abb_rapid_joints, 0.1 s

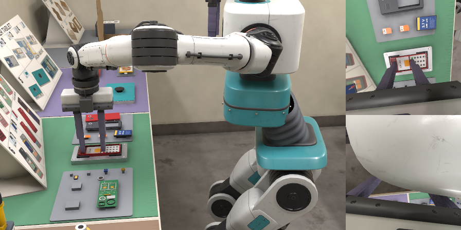R joints 127 32 -69 131 -40 96 -72, 185 -104 1059, 0 0 -100, 0 100 0, 128. L joints 110 49 -120 97 -78 75 -31, 480 279 833, 0 0 -100, -97 -26 0, 44. Torso joints 277. Base. Camera 88 1206 1371, 16 -90 -41, -99 -17 -1
T_ROB_R: MoveAbsJ [127.2,32.3,-69.5,131.1,-39.5,96.0,-72.4], vmax, fine, tool0;
T_ROB_R: g_MoveTo 128.0;
T_ROB_L: MoveAbsJ [110.3,49.1,-119.6,97.5,-78.4,74.9,-31.4], vmax, fine, tool0;
T_ROB_L: g_MoveTo 43.9;
Set_torso [277.4];
Set_base [0.0,0.0,0.0];

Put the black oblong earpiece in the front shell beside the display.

T_ROB_L: MoveAbsJ [111.1,49.5,-119.2,97.4,-77.8,76.0,-30.0], vmax, fine, tool0;
T_ROB_L: g_MoveTo 23.9;
